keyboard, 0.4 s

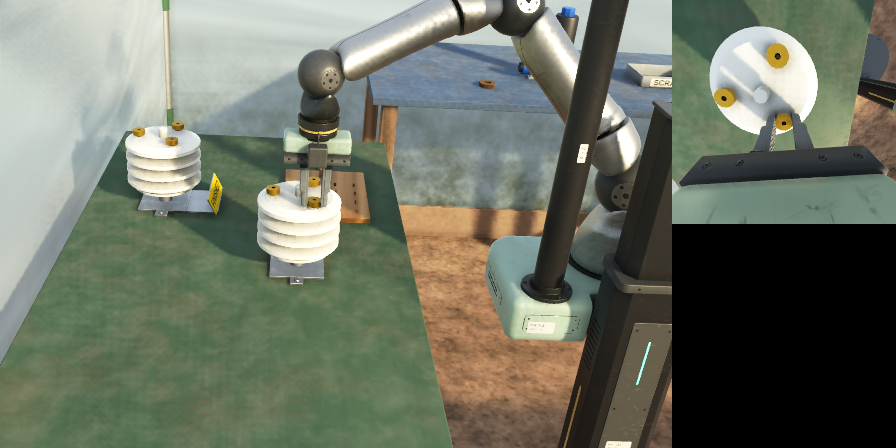R 1 613 1235, 0 100 0, 100 0 4, 22. Base. Camera 774, 3 47 88, 100 -6 0

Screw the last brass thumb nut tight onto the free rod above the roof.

> f1 e29 x9
